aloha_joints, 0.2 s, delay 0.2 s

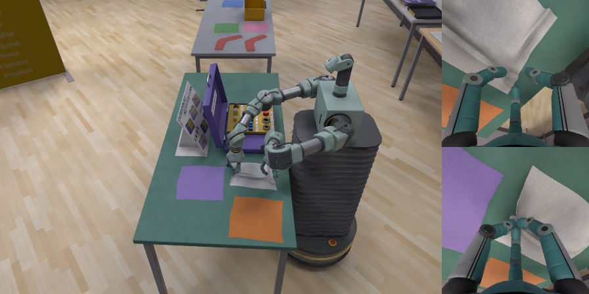R joints 89 -17 -110 49 -106 88 39, 538 148 35, 4 0 -100, -100 0 -4, 1, tips 0 -6 147, 9 6 147, -6 5 145. L joints 102 40 -122 135 -122 78 -44, 341 175 48, -2 -1 -100, -45 -89 2, 36, tips 0 26 147, 23 -13 147, -23 -13 147. Torso joints 331. Base. Camera 475 1465 1354, 8 -75 -66, -100 -7 -4
[1.778, 0.696, -2.122, 2.364, -2.136, 1.365, -0.771, 0.26, 0.000, 0.026, 0.147, 0.023, -0.013, 0.147, -0.023, -0.013, 0.147, 1.557, -0.293, -1.914, 0.857, -1.843, 1.533, 0.682, 0.00, 0.000, -0.006, 0.147, 0.009, 0.006, 0.147, -0.006, 0.005, 0.145, 0.331, 0.000, 0.000, 0.000]

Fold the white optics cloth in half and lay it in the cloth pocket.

[1.817, 0.694, -2.175, 2.323, -2.070, 1.298, -1.146, 0.26, 0.000, 0.026, 0.147, 0.023, -0.013, 0.147, -0.023, -0.013, 0.147, 1.557, -0.293, -1.914, 0.857, -1.843, 1.533, 0.682, 0.27, 0.000, 0.024, 0.125, -0.026, -0.015, 0.114, 0.024, -0.013, 0.116, 0.331, 0.000, 0.000, 0.000]
